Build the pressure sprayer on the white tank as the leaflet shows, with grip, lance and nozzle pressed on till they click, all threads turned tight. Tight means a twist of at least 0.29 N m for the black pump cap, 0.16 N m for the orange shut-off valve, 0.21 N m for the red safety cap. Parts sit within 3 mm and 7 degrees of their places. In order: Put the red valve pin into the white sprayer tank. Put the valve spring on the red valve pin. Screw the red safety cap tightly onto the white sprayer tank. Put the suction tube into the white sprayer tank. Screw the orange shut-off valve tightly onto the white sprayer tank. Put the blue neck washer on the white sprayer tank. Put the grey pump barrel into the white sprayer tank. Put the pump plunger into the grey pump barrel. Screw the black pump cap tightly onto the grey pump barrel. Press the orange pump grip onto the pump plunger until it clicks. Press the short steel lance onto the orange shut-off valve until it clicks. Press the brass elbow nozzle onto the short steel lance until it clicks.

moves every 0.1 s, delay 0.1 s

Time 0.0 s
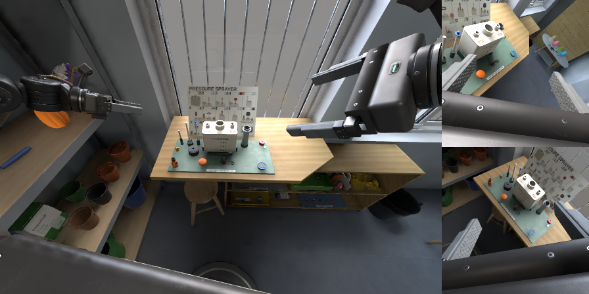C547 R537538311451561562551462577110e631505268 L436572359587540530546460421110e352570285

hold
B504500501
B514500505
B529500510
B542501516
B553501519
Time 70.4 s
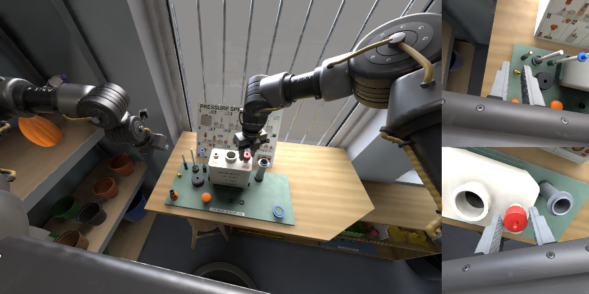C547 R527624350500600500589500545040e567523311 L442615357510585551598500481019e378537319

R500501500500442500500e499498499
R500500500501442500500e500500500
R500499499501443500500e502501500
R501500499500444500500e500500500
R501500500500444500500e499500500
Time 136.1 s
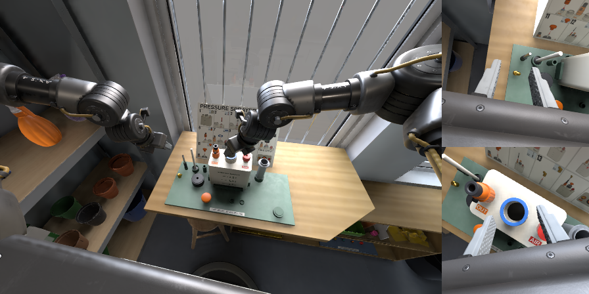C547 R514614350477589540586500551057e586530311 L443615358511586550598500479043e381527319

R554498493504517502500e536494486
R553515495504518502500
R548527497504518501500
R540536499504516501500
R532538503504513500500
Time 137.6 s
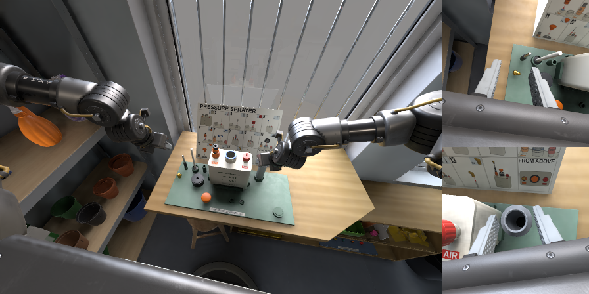C547 R547635353493583555599500513052e606546306 L443615358511586550598500479043e381527319

R500500500500500500460
R500499500500500500460
R500499499500500500460
R500500500500500500466
R500500500
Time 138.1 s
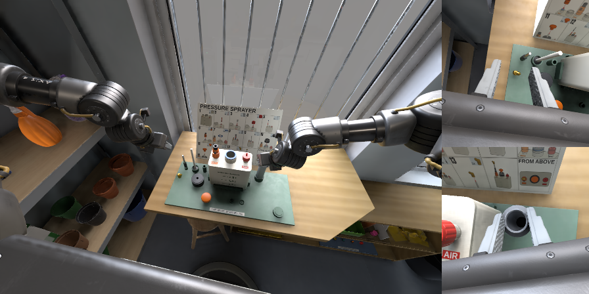C547 R547635353493583555599500512034e606546306 L443615358511586550598500479043e381527319

R500492500
R500478500
R499463500
R498453499
R496449499500499500500e500460492
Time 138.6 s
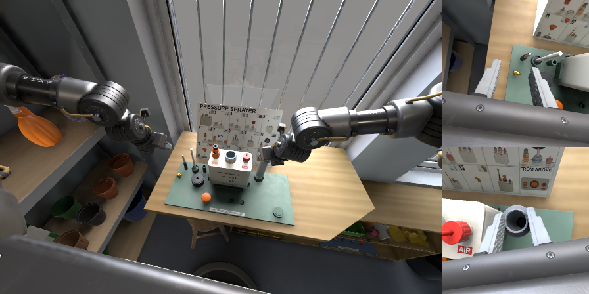C547 R547624353493583555599500513034e606540305 L443615358511586550598500479043e381527319

R493446500500497500500e498458490
R491444500500496500500e497457488
R490444500500496500500
R489443500500495500500
R488444500500495500500
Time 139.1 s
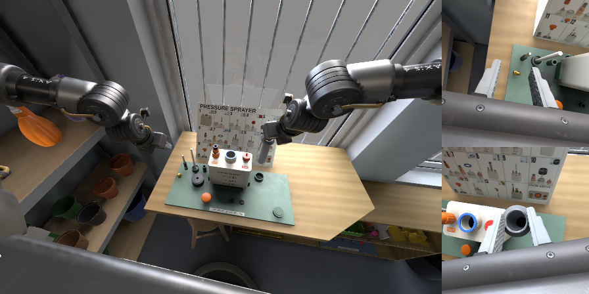C547 R543597353490583555598500518034e605520300 L443615358511586550598500479043e381527319

R479450500500495500500
R466460500500495500500
R453475501500495500500
R446489501500495500500e456488510
R446504501500495500500
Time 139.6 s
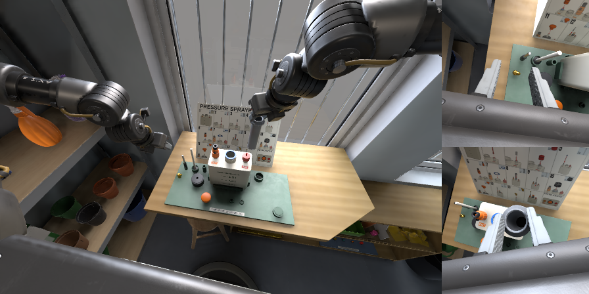C547 R527577354485583554596500527034e596506298 L443615358511586550598500479043e381527319

R454515500501496500500
R467521500
R484522500500499501500
R495516500
R501508499
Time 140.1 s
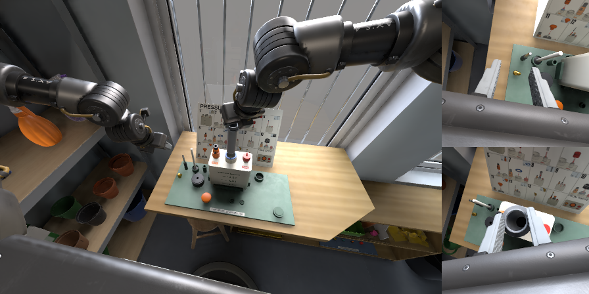C547 R510585354482583553595500531034e579509304 L443615358511586550598500479043e381527319

hold
hold
hold
R500500500
R500501500500500499500
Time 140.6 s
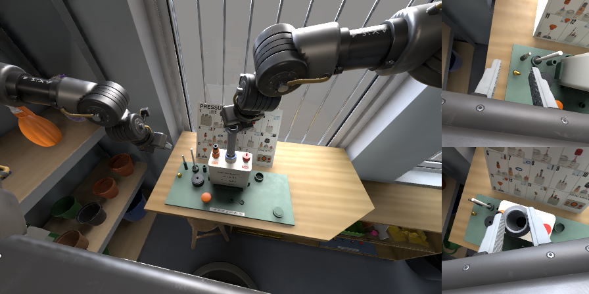C547 R510586354482583553595500531034e579510305 L443615358511586550598500479043e381527319

R500503500500500498500
R500504499
R499505499
R500505500
R500505500
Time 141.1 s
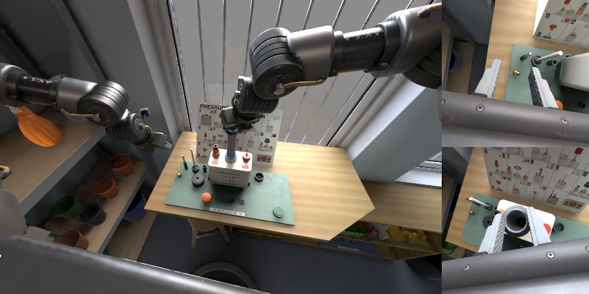C547 R510588354484583553595499531034e578511305 L443615358511586550598500479043e381527319

R501505500
R500505500
R500503500
hold
hold
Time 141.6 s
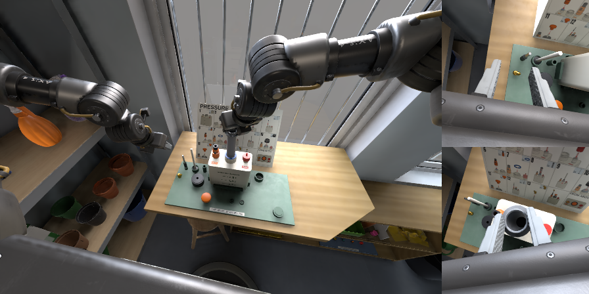C547 R510590354484583553595499531034e578513306 L443615358511586550598500479043e381527319

R501512499
R501524499
R500534499
R500537500e498522509
R500540500
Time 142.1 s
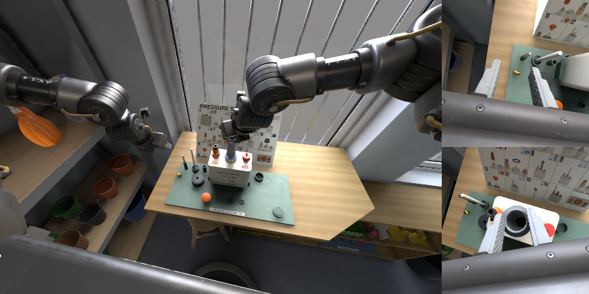C547 R510600354484583553595499531034e577518309 L443615358511586550598500479043e381527319

R501538499
R500533499
R501526499
R500518500
R501512500
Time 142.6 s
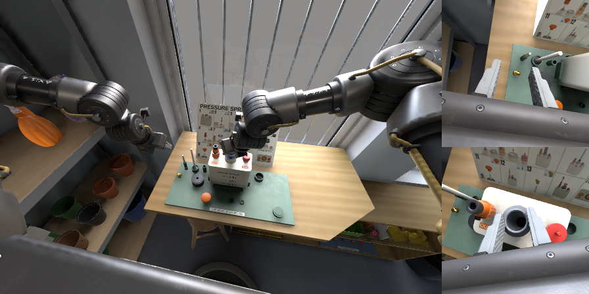C547 R510617354484583553595499532034e576530313 L443615358511586550598500479043e381527319

R500506499
R500502499500500500514
hold
hold
hold
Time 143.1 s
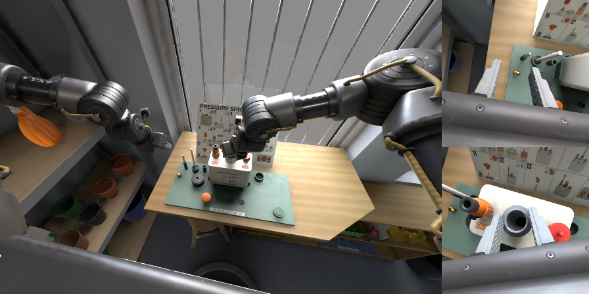C547 R510619354484583553595499531046e576533313 L443615358511586550598500479043e381527319

hold
hold
R503488493 L513503501501501500483
R508478486 L527507503
R523477482500502501500 L541510504502502499500
R538486481499505501500e528480489 L547512506503503499500
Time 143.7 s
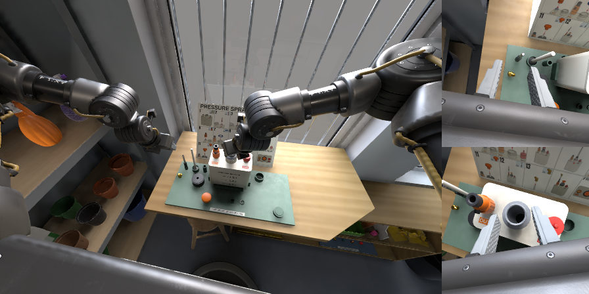C547 R513614350484583553595499531048e578529312 L450617358511585551598500478032e387527322

R550495484499508500500e534487489 L544517508503502499500
R554500486499509500500e538493488 L537521511502502500500
R555503488499509500500 L522524514
R554503488498509500500 L511525516
R554503487498509500500 L503522514501500499500e502518504
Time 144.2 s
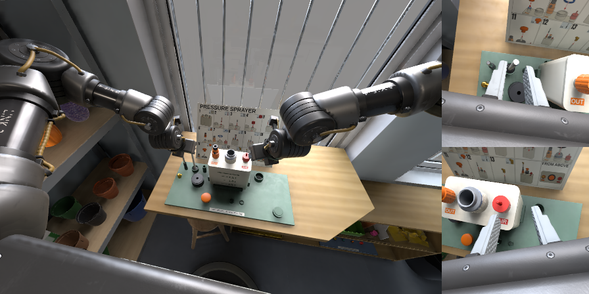C547 R537612342490584554598500518048e595524306 L467627364513584553597501475026e405533334

R554503487499509499500 L502516510
R554503487499509499500 L501508505
R555504487499509500500e541502474
R555504487499509500500
R555503487499509500500
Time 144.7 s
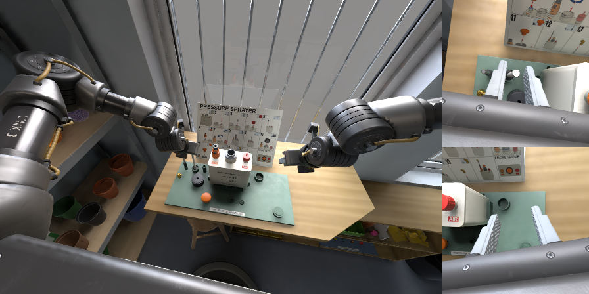C547 R565614335499585553600500502048e617525295 L468633367514583554597500475026e407539335

R554503487499509500500
R554503488499509500500
R550503489499508500500 L500500500
R543502490499507500500e527506466
R533502492499506500500
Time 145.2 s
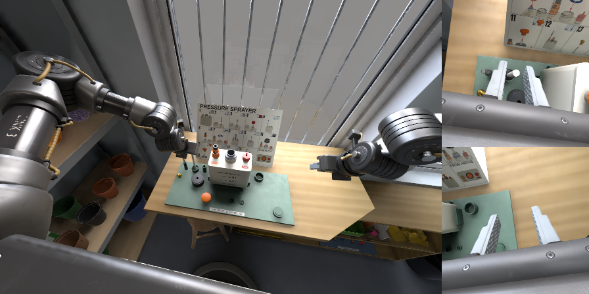C547 R591615329506586551599501488048e638530276 L468633367514583554597500474026e406539335

R523501495500504500500
R512500498500502499500
R504500499
hold
hold
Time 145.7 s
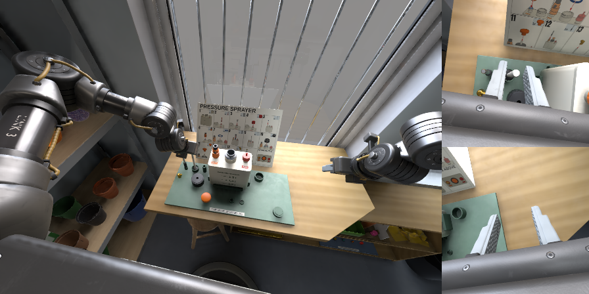C547 R600615327509586551599500483048e644531268 L468633367514583554597500475026e406539335

hold
L500500500500500500474
hold
hold
hold
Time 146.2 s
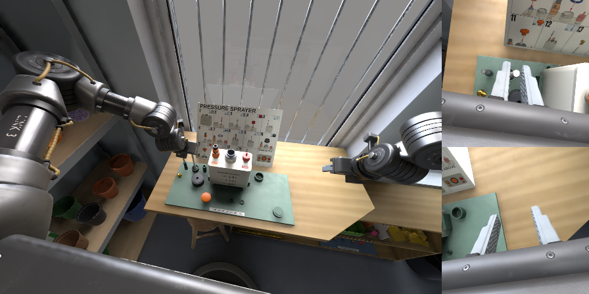C547 R600615327509586551599500483048e644531268 L468633367514583554597500475010e406539335

hold
hold
L500497500
L500486500
L500473499
L502462497
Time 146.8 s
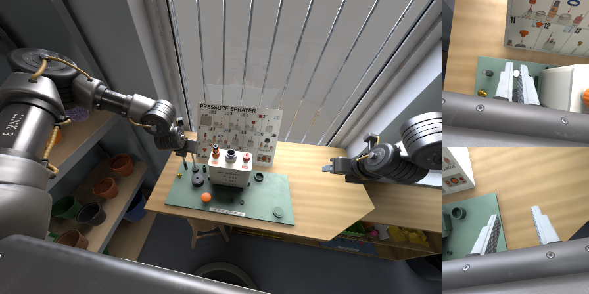C547 R600616327509586551599500483048e644531268 L468629367514583554597500474009e406538334

L505455493500501500500
L510454485500503500500e507461491
L515455477500505501500
L518457472499505501500
L519458470499505500500
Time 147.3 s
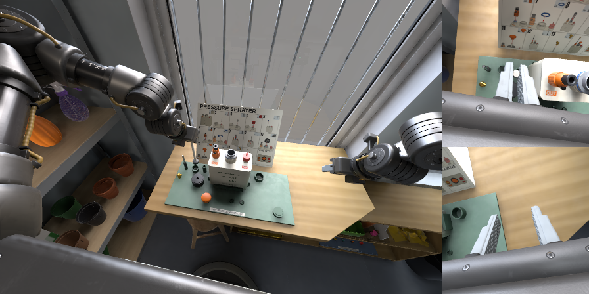C547 R600616327509586551598500483048e644531268 L472608360517583553595500470009e408521331

L520458470500506500500
L520458470500506500500e515459482
L521458472500506500500
L525458475500506500500
L534464485499507500500
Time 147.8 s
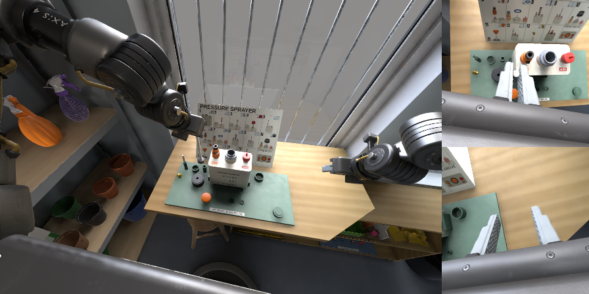C547 R600616327509586551598500483048e644531268 L482586346522583551592500461009e415501323

L542473498499507500500
L547484513500507500500e529495502
L547493522500506500500e532503507
L543500525500505500500e530509510
L536503522500505499500e525512511
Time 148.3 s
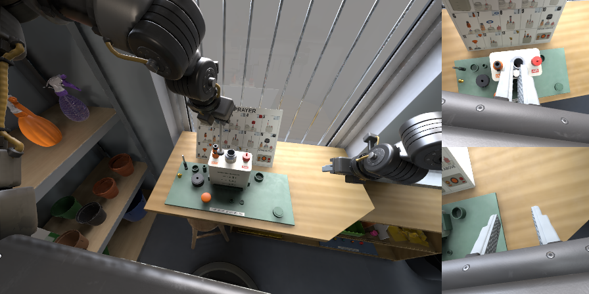C547 R600616327509586551598500483048e644531268 L503576349527584548587500451009e427494320

L523509514
L509513507
L501512501
hold
hold
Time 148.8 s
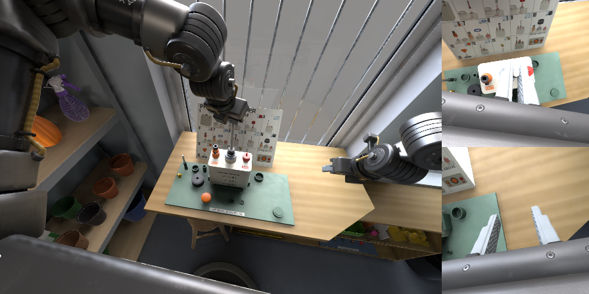C547 R600616327509586551599500483048e644531268 L512581354529583547585500448009e435499324

L500499500
hold
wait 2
L499501500
L499503500
L499504499
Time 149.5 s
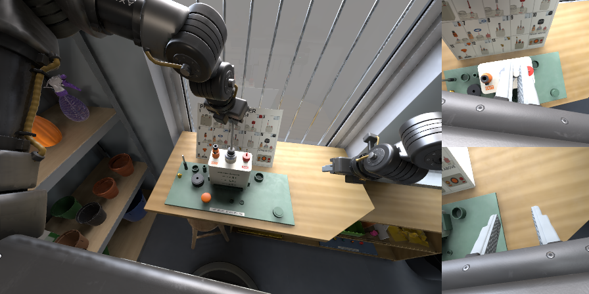C547 R600616327509586551598500483048e644531268 L512581354529583547585500448009e435500325

L500504500501500500500
L500505500
L500506500
L499505500
L499504500
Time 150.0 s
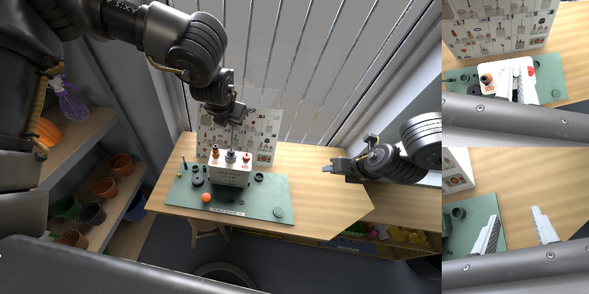C547 R600616327509586551598500483048e644531268 L512583354529583548585500448009e436501326

L499503500
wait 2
L500500499
hold
L500506499
L500518500
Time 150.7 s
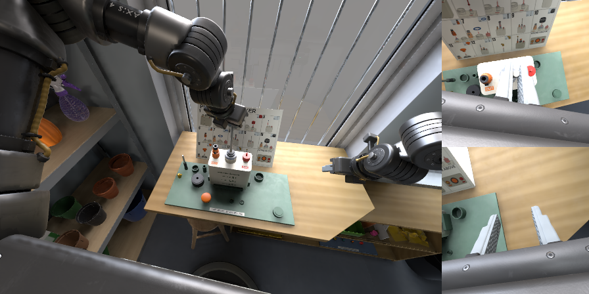C547 R600616327509586551599500483048e644531268 L511585354529583548585500448009e436502326

L500530500
L500537500499500500500
L500540499e509525513
L500541499e509526512
L500537499e508524510
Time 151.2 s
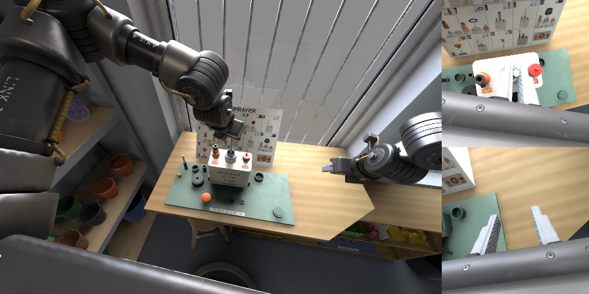C547 R600616327509586551599500483048e644531268 L511600353529583547585500448009e439512331

L499532499
L499524499
L499517499
L500510499
hold
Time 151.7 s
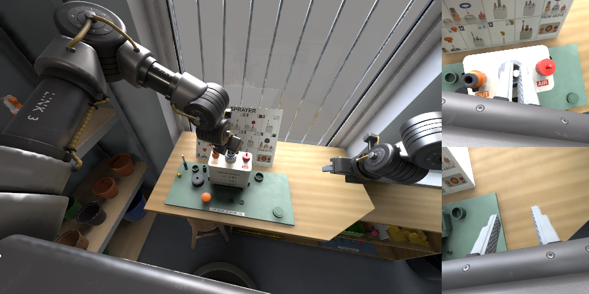C547 R600616327509586551599500483048e644531268 L511614353529583547585500448009e442522335

L500500499500500500514
hold
hold
L500500500
hold
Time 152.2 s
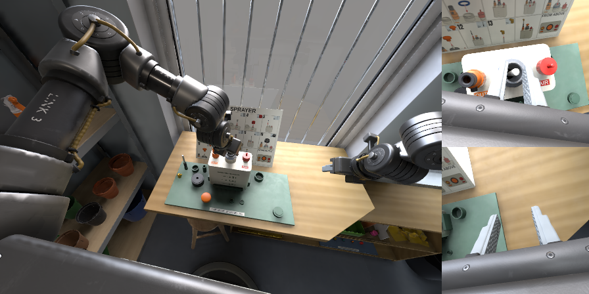C547 R600616327509586551599500483048e644531268 L511615353529583547585500448023e442523336

hold
hold
L496488493
L490479486500500500540
L481481477500502500540
L473493470499503500540
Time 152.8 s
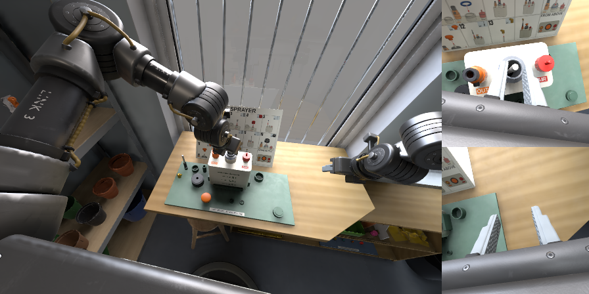C547 R600616327509586551599500483048e644531267 L510611350529583547585500448023e441519334

L466510470499504501540
L464525477499505501527e476517506
L465538489499505501500e468533510
L467543499499505500500
L468544505499505500500
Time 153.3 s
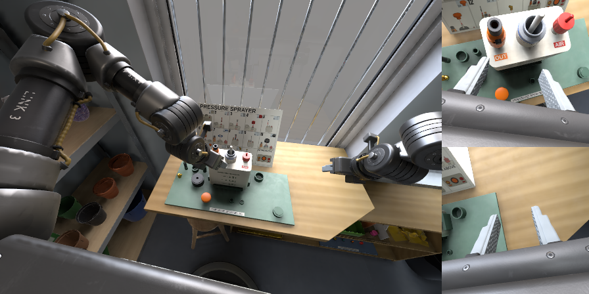C547 R600616327509586551599500483048e644531268 L494618339532584544581500442078e429523336

L468544508499505500500
L469544508500505501500
L470543508500505501500e447549485
L472540507500504500500e452541481
L476535507500504500500
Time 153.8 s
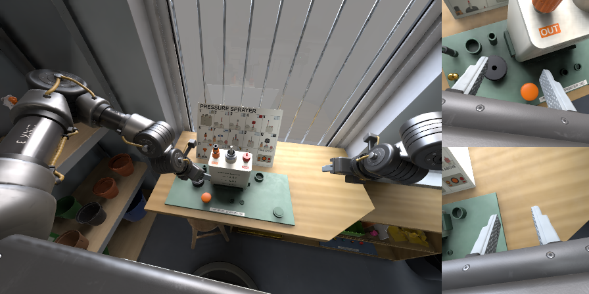C547 R600616327509586551599500483048e644531268 L479640343534585540576500435078e402550334

L482526505500503500500
L488518503500502500500
L494509502
L498503500
hold
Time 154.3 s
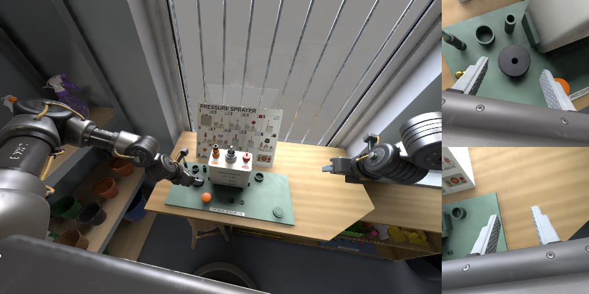C547 R600616327509586551599500483048e644531268 L470653345536585538573500432078e389561328

hold
hold
L503507503
L507514507
L509518509
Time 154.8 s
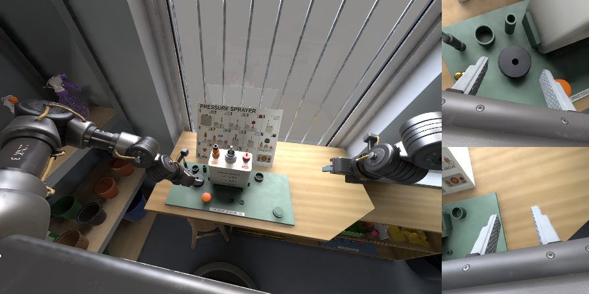C547 R600616327509586551599500483048e644531268 L470655346536585538573500432078e389562328

L508518509500500499500
L506516507
L504512504
L503506502
hold
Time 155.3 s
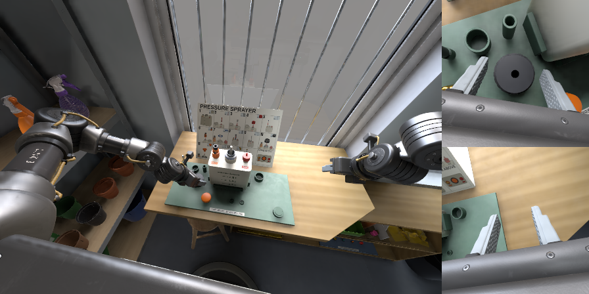C547 R600616327509586551599500483048e644531268 L474662349536585538573500432078e393569329

hold
hold
hold
L500500500500500500460
L500500500500500500460
L500500500500500500460
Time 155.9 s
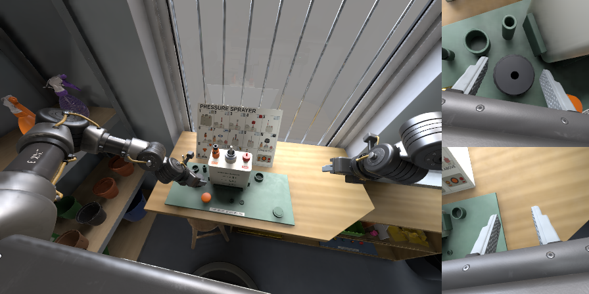C547 R600616327509586551599500483048e644531268 L474662350536585538573500432076e394569329

L500500499500500500460
L500500499500500500490
L500500500500500500490
L500492500500501500490
L500479500e499483502
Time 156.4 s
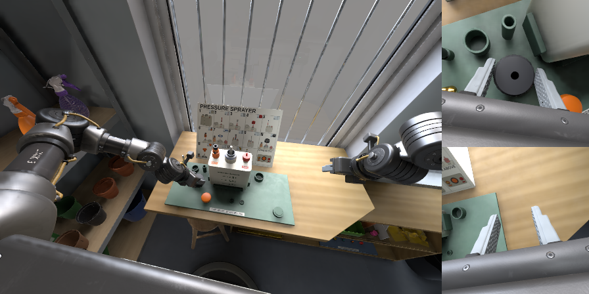C547 R600616327509586551599500483048e644531268 L474662349536585538573500432059e393569329

L500464500e499471503
L500454500500502500500e497461503
L500447500500503500500
L500446499500504500500
L500446499500505501500
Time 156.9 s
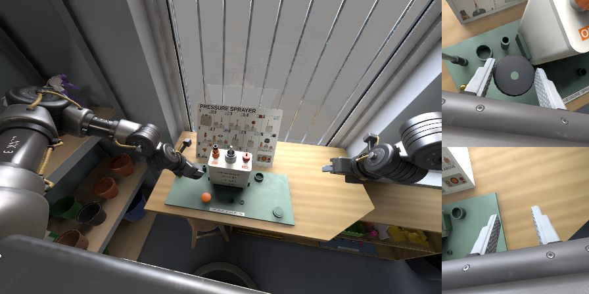C547 R600616327509586551598500483048e644531268 L474642349538585537570499429059e392555330

L501444500500505501500
L501444500500505500500e496455491
L503444500500505500500
L508446500500505500500
L517450501500505500500
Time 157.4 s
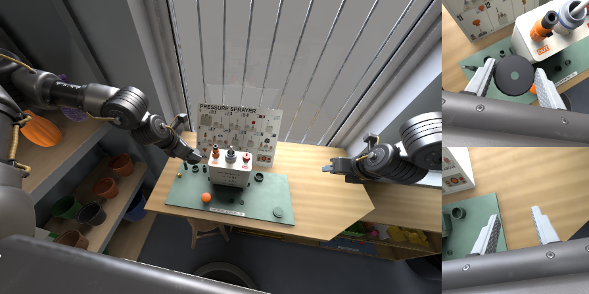C547 R600616327509586551599500483048e644531268 L475614349541585534564500423059e389533326

L529458504500506500500
L542470506500506500500
L551483506500506500500e546482515
L555492506500505500500
L553499506500505500500
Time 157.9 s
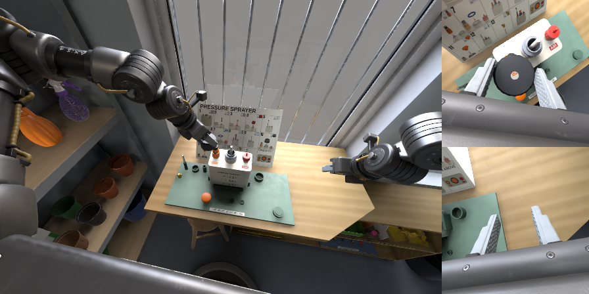C547 R600616327509586551598500483048e644531268 L494598351544585530556500417059e402520328

L550504506501504500500
L539512505501504499500
L522523503
L507528501
L500526500e505517506
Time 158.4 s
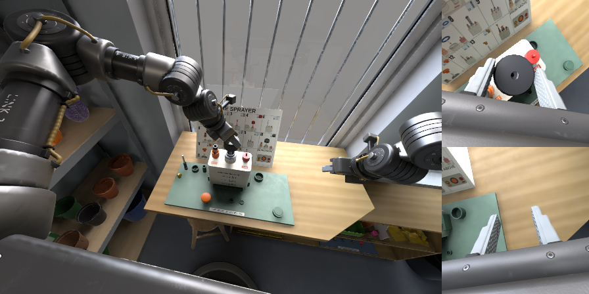C547 R599616327509586551599500483048e643531268 L513604353546585527551500414059e422523335

L498517500e503509503
hold
L500502499
hold
hold
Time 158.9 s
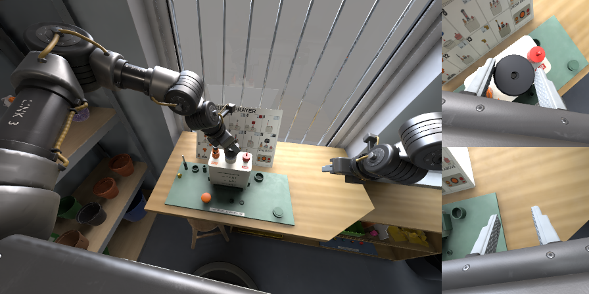C547 R600616327509586551598500483048e644532268 L513610353546584528551500414059e423528337

hold
L499500501
L500502502
L500504501
L500505500
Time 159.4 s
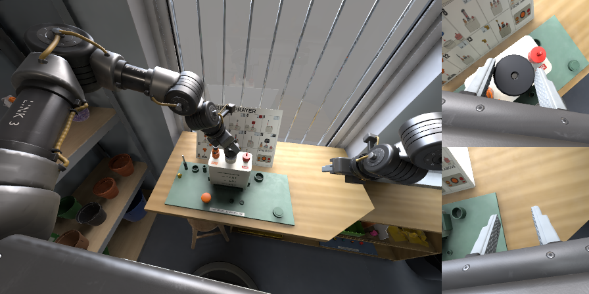C547 R600616327509586551598500483048e644532268 L513611354546584528551500414059e423528337

L500505500
L500505500
L500505500
L500505500
L500506500
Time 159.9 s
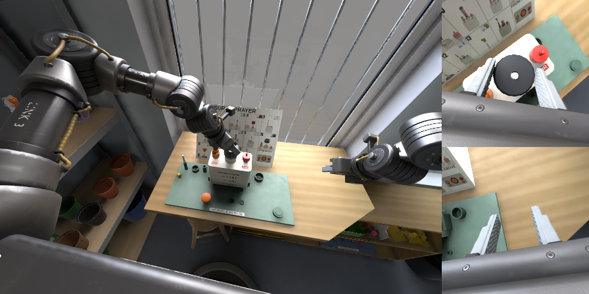C547 R600616327509586551598500483048e644532268 L513614354546584528551500414059e424530337

L500506499
L499506499
L499505500
L500505500
L500505500
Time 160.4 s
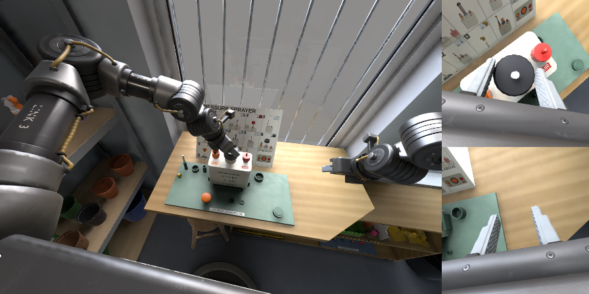C547 R600616327509586551599500483048e644532268 L513617354546584527551500414059e424532338

L500500500
hold
hold
hold
hold
hold
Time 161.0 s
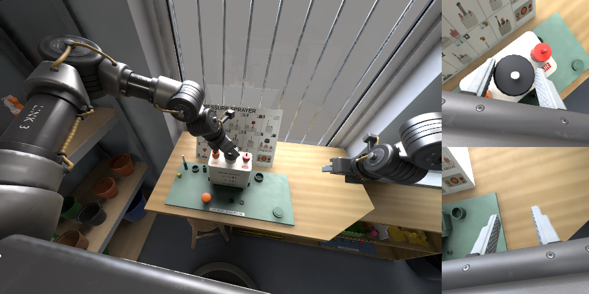C547 R600616327509586551599500483048e644532268 L513617354546584527551500414059e424533338

L500500500500500500510
L500500500500500500509
hold
hold
L500500500500500501500
L499501499497500505500
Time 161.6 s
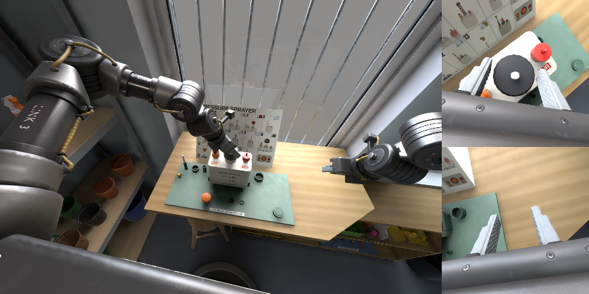C547 R600616327509586551599500483048e644532268 L513617354546584527551500414068e424533338

L498502499493500512500
L498503498489500519500
L498502498486500523500
L498502497486500523500
L497501498488500520500
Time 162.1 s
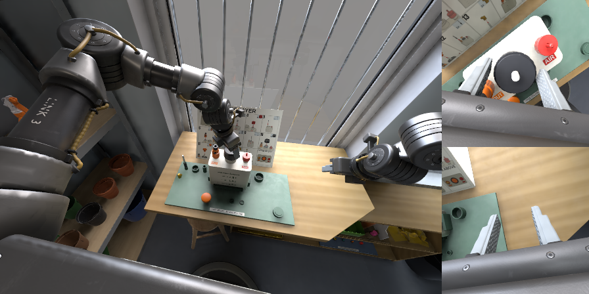C547 R600616327509586551598500483048e644532268 L512618353522597512551500414068e438527337

L497500498491500516500
L497499499494499512500
L499499499497499507500
hold
hold
